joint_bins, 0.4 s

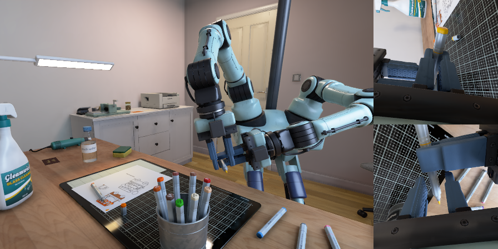R joints 15 33 -1 78 -3 59 -20, 425 -308 818, 0 24 -97, -5 97 24, 30. L joints 4 85 58 78 -22 13 15, 385 -308 808, 5 -95 -31, -2 31 -95, 12. Torso joints 273. Camera 929 -377 1008, -98 -5 -18, -5 100 0

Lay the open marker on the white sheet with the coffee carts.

128 128 128 128 128 128 127 1 128 128 128 128 128 128 128 0 128
